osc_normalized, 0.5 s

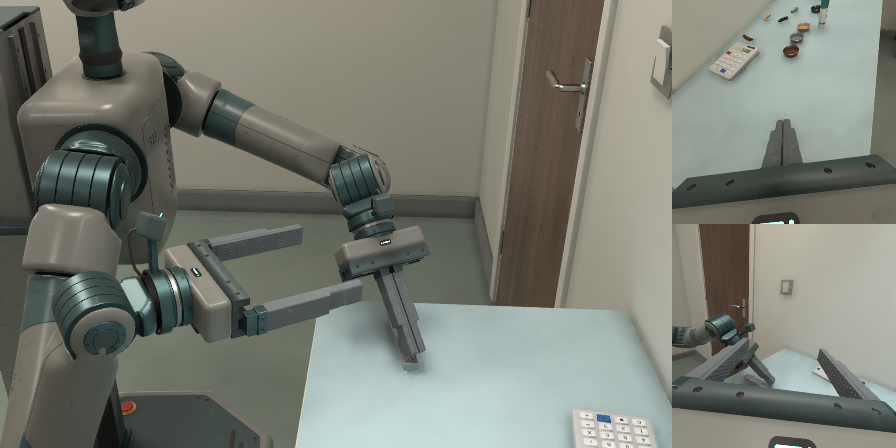R 397 -423 243, 87 49 -7, 49 -87 -3, 128. L 527 -317 37, 29 -64 -71, -91 -41 0, 1. Camera 405 -1155 687, 1 88 -47, 100 -2 -1

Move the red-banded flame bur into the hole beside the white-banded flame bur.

[0.000, 0.000, 0.000, 0.000, 0.000, 0.000, -1.00, -0.004, -0.002, -0.018, 0.000, 0.000, 0.000, 0.99]
